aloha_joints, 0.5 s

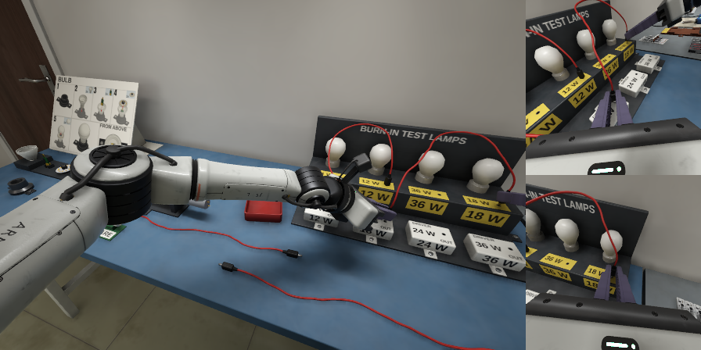R joints 106 64 -122 82 -117 18 41, 706 -439 108, 86 5 -50, 6 -100 0, 12. L joints 88 8 -105 70 -102 16 18, 636 -170 68, 47 -72 -51, -84 -55 0, 12. Torso joints 264. Base. Camera 157 20 453, 82 19 -55, 22 -97 0
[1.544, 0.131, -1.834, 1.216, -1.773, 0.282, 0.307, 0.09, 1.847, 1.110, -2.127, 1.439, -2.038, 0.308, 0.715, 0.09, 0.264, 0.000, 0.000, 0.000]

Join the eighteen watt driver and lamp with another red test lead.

[1.521, 0.119, -1.840, 1.189, -1.765, 0.269, 0.285, 0.00, 1.810, 1.102, -2.118, 1.422, -2.059, 0.288, 0.738, 0.00, 0.264, 0.000, 0.000, 0.000]
